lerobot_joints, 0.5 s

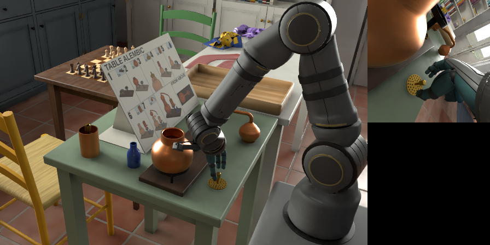R joints 14 16 12 135 -58 52 127, 332 -117 45, -17 -1 -99, 7 -100 0, 45, tips 13 10 105, 20 68 106, 6 68 105. Torso joints 505. Base. Camera 86 676 645, 36 -80 -48, -90 -43 4
{"j1.pos": 13.9, "j2.pos": 16.3, "j3.pos": 12.3, "j4.pos": 135.2, "j5.pos": -57.5, "j6.pos": 51.5, "j7.pos": 126.8, "grip.pos": 56, "thumb_x.pos": 13.0, "thumb_y.pos": 10.5, "thumb_z.pos": 104.7, "index_x.pos": 20.2, "index_y.pos": 68.0, "index_z.pos": 105.6, "middle_x.pos": 5.5, "middle_y.pos": 67.8, "middle_z.pos": 105.4, "t1.pos": 505.2, "forward.pos": 0.0, "left.pos": 0.0, "turn_left.pos": 0.0}

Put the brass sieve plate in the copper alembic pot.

{"j1.pos": 13.5, "j2.pos": 18.1, "j3.pos": 11.7, "j4.pos": 135.5, "j5.pos": -59.2, "j6.pos": 50.5, "j7.pos": 129.1, "grip.pos": 23, "thumb_x.pos": 13.0, "thumb_y.pos": 23.6, "thumb_z.pos": 104.7, "index_x.pos": 20.3, "index_y.pos": 53.6, "index_z.pos": 105.7, "middle_x.pos": 5.5, "middle_y.pos": 53.5, "middle_z.pos": 105.5, "t1.pos": 505.2, "forward.pos": -0.1, "left.pos": -0.1, "turn_left.pos": 0.0}
